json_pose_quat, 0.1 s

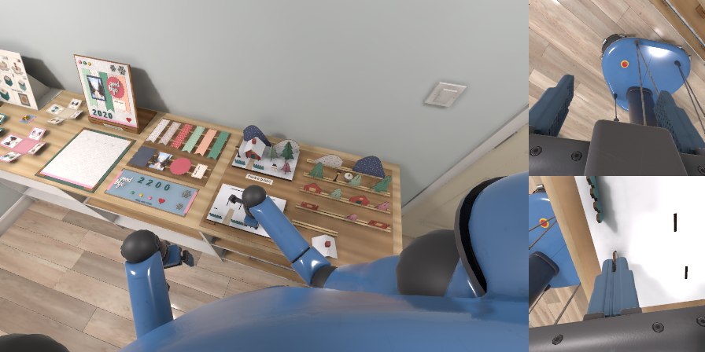R 411 -50 68, 0 2 -100, 86 -50 -1, 2. L 298 232 156, 0 -1 -100, 0 -100 1, 94. Base. Camera 97 -15 898, 53 -12 -84, -22 -98 0
{"right": {"position": [0.411, -0.050, 0.068], "rotation": [0.008, -0.867, -0.499, -0.003], "gripper": 0.002}, "left": {"position": [0.298, 0.232, 0.156], "rotation": [0.003, 1.000, 0.000, 0.000], "gripper": 0.094}, "base": [0.000, 0.000, 0.000]}

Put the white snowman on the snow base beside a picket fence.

{"right": {"position": [0.411, -0.049, 0.061], "rotation": [0.001, -0.867, -0.499, 0.003], "gripper": 0.000}, "left": {"position": [0.299, 0.232, 0.156]}}
